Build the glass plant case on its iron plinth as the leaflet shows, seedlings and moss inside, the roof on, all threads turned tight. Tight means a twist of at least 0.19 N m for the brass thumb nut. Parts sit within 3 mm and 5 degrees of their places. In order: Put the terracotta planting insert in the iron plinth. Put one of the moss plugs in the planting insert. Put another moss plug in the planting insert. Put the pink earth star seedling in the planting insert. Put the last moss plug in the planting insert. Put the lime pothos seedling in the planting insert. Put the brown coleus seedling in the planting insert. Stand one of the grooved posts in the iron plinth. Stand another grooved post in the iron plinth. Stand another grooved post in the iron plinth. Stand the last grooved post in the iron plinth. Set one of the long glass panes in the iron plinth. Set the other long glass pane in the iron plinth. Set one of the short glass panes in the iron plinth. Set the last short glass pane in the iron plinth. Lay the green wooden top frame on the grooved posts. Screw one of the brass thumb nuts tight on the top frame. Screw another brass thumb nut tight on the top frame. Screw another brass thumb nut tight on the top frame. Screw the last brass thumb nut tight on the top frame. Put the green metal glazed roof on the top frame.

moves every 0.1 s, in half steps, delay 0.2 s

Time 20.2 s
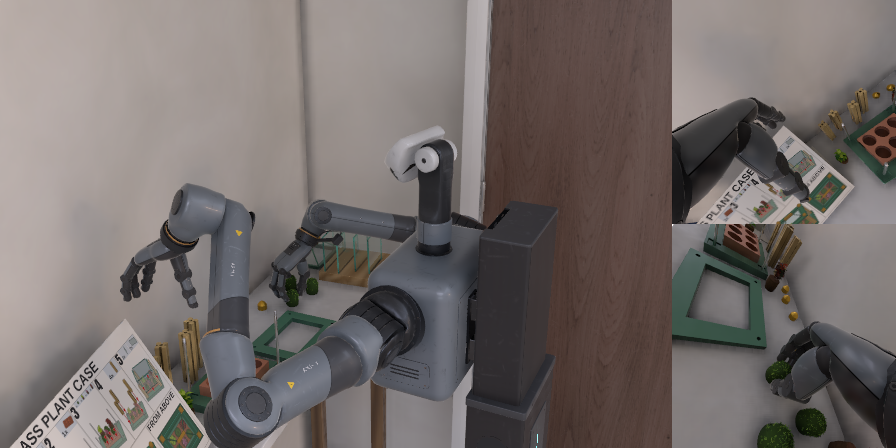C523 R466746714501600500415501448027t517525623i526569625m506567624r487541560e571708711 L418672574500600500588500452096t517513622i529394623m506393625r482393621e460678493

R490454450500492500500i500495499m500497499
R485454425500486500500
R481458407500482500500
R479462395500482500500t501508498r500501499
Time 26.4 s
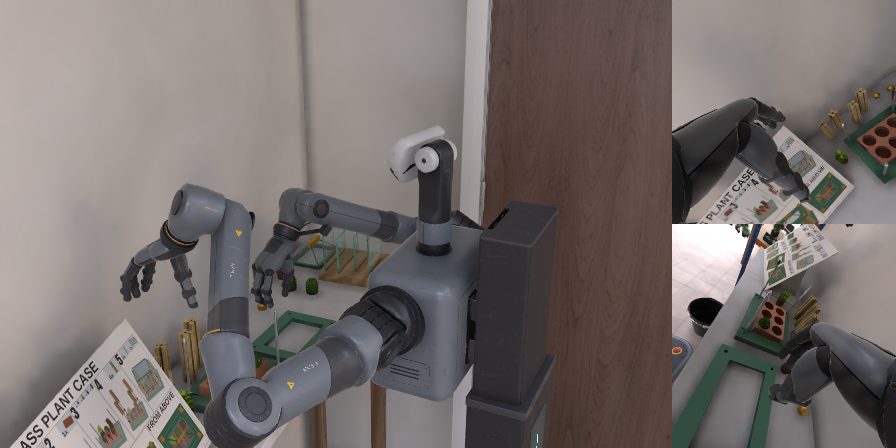C523 R462724676500600500432500427043t516517624i526576625m506576624r487540567e556706712 L418672574500600500588500452096t517513622i529394623m506393625r482393621e460678493

R530524609501516499500
R531522607500516500500
R531522607500516500500
R531522607501514499500
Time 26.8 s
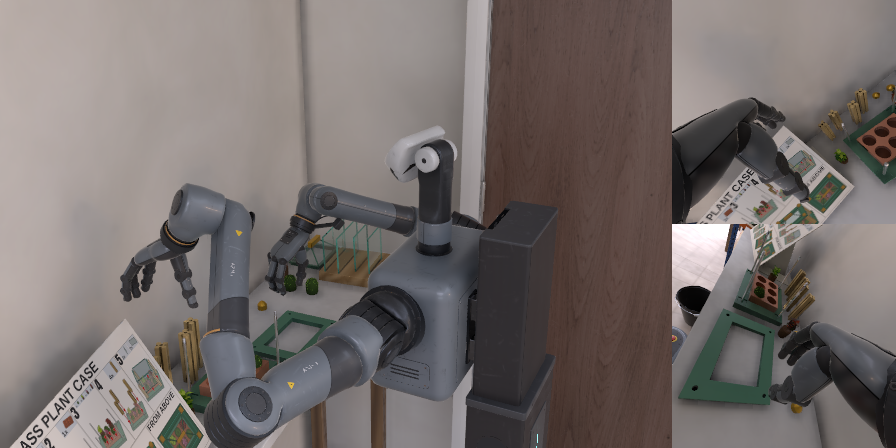C523 R468729697499600500424499435043t516517624i526576625m506576624r487540567e570705712 L418672574500600500588500452096t517513622i529394623m506393625r482393621e460678493

R531522607501514499500
R529522602500516500500
R524520591500514500500
R520514571501510499500
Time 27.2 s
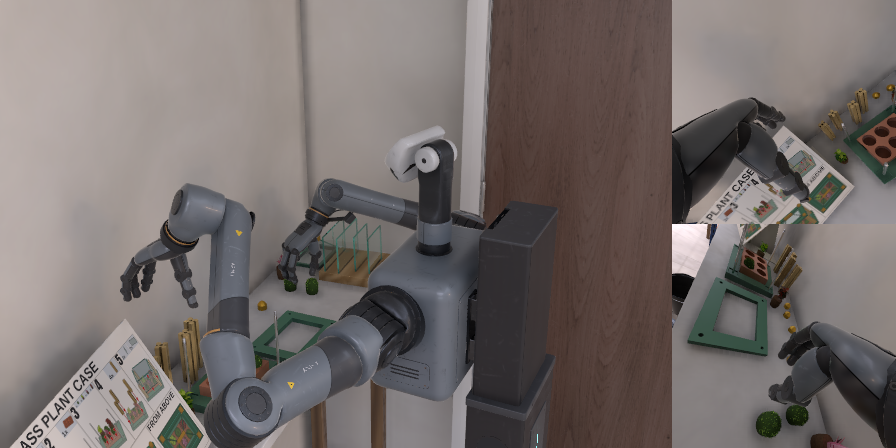C523 R475734720499600499417499444043t516517624i526576625m506576624r487540567e577704712 L418672574500600500588500452096t517513622i529394623m506393625r482393621e460678493

R513508545501506499500
R505504517
hold
hold
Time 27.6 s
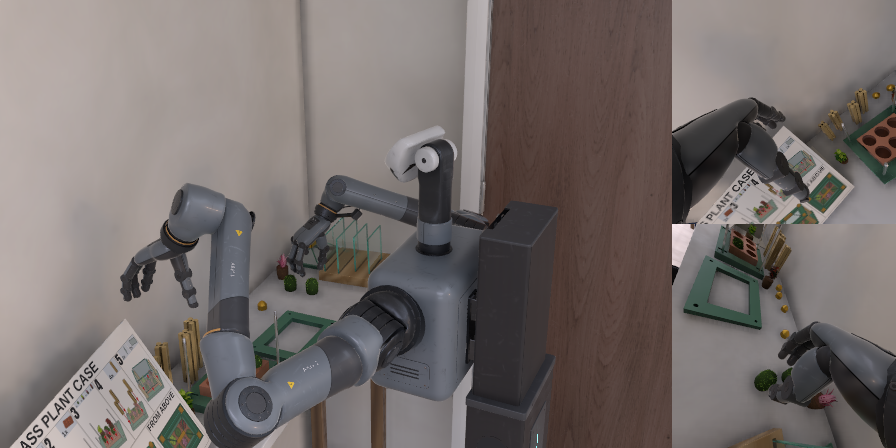C523 R478736731500600500415500448043t516517624i526576625m506576624r487540567e577703712 L418672575500600500588500452096t517513622i529394623m506393625r482393621e460678493

hold
R501510499500502500500
R503522497
R503534497
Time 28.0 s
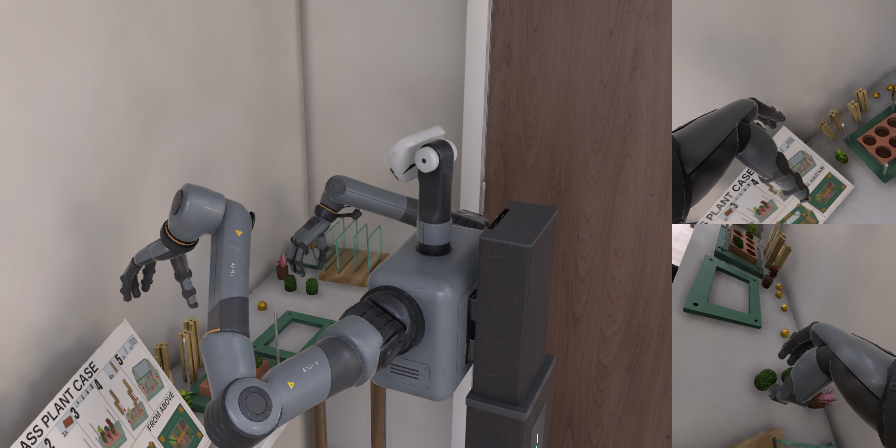C523 R478737730500600500414500449043t516517624i526576625m506576624r487540567e577704711 L418672574500600500588500452096t517513622i529394623m506393625r482393621e460678493

R501540499501500499500
R500534500
R500524500
R501512499
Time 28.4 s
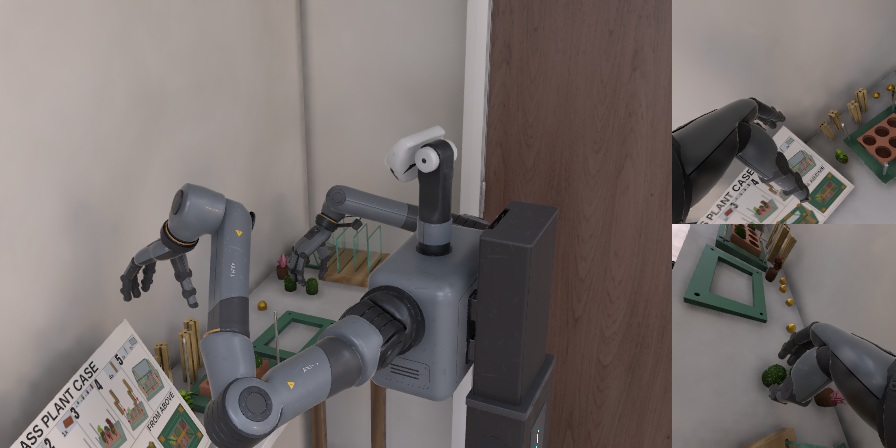C523 R479745730501600500414501449043t516517624i526576625m506576624r487540567e578706710 L418672575500600500588500452096t517513622i529394623m506393625r482393621e460678493

R501504499
hold
hold
Rt500505500i500495500m500495500
hold
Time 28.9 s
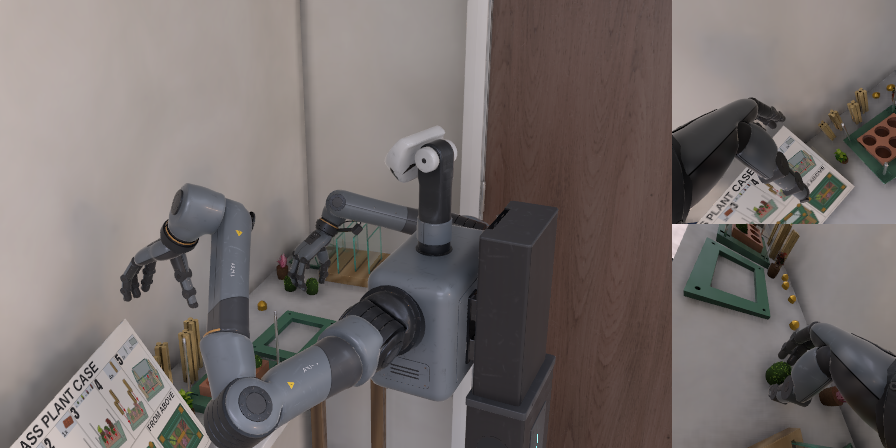C523 R479746730501600500414501449043t516517624i526576625m506576624r487540567e578707710 L418672574500600500588500452096t517513622i529394623m506393625r482393621e460678493

Rt500505500m500495500
Rt500505500i500495500m500495500
Rt500505500m500495500
Rt500505500i500496500m500495500
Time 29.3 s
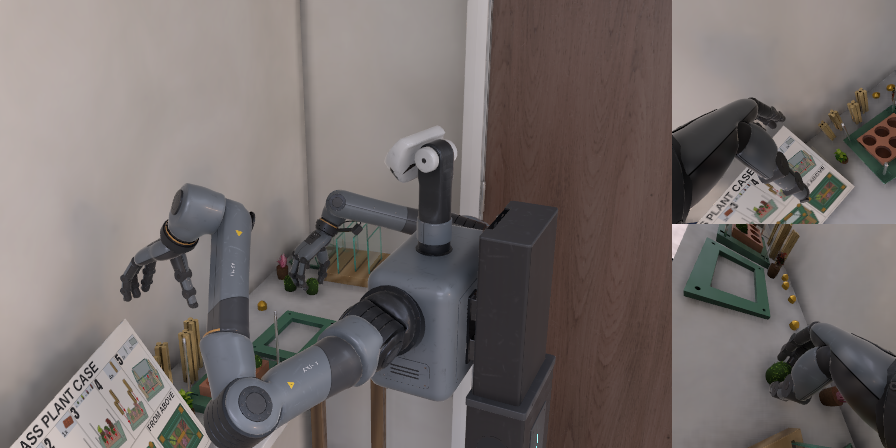C523 R479746730501600500414501449030t517523624i526570625m506570624r487540567e578707710 L418672574500600500588500452096t517513622i529394623m506393625r482393621e460678493

Rt500501500i500499500m500499500
Rt501505498i500498499m500499499r500500499
Rt501509497i500497499m500497498r500500497
Rt501509498
Ri500496500m500496499r500500497
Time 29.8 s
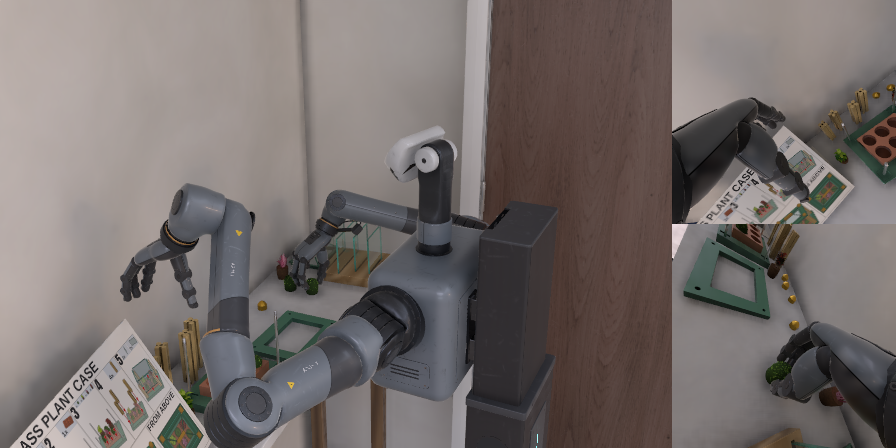C523 R479746730501600500414501449027t517525623i526569624m506569624r487540566e578707710 L418672574500600500588500452096t517513622i529394623m506393625r482393621e460678493

Rr500500497
Ri500496499r500500497
Rr500500497
hold
